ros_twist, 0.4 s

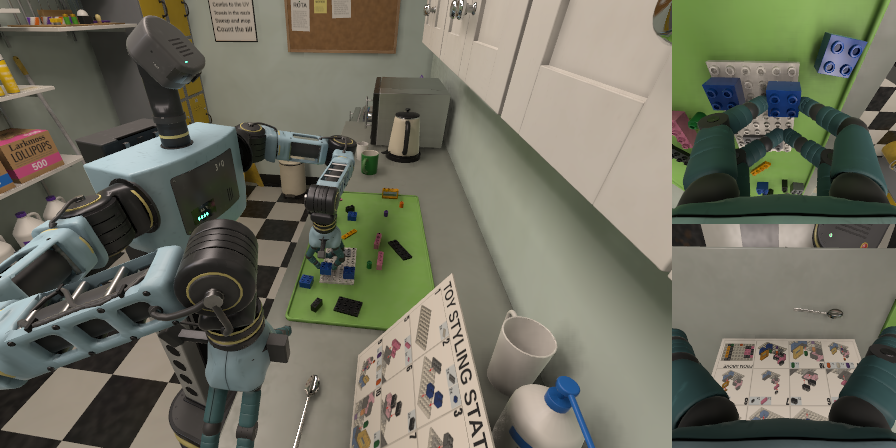R 466 -352 222, 0 0 -100, -25 97 0, 112, tips 19 -95 113, 19 94 113, -19 94 113, -19 -94 113. L 361 121 48, -5 16 -99, -96 -28 0, 25, tips 18 20 130, 19 -21 131, -19 -6 126, -19 5 126. Base. Camera 646 -520 636, -31 77 -55, 93 37 0

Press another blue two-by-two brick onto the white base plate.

right_twist: {linear: {x: 0.000, y: 0.000, z: 0.000}, angular: {x: 0.00, y: 0.00, z: 0.00}}
right_gripper: {position: 0.112}
right_thumb: {thumb_x: 0.000, thumb_y: 0.000, thumb_z: 0.000}
right_index: {index_x: 0.000, index_y: 0.000, index_z: 0.000}
right_middle: {middle_x: 0.000, middle_y: 0.000, middle_z: 0.000}
right_ring: {ring_x: 0.000, ring_y: 0.000, ring_z: 0.000}
left_twist: {linear: {x: -0.001, y: -0.001, z: -0.009}, angular: {x: 0.00, y: -0.01, z: 0.00}}
left_gripper: {position: 0.010}
left_thumb: {thumb_x: 0.000, thumb_y: 0.000, thumb_z: 0.000}
left_index: {index_x: 0.000, index_y: 0.000, index_z: 0.000}
left_middle: {middle_x: 0.000, middle_y: 0.000, middle_z: 0.000}
left_ring: {ring_x: 0.000, ring_y: 0.000, ring_z: 0.000}
cmd_vel: {linear: {x: 0.000, y: 0.000}, angular: {z: 0.000}}
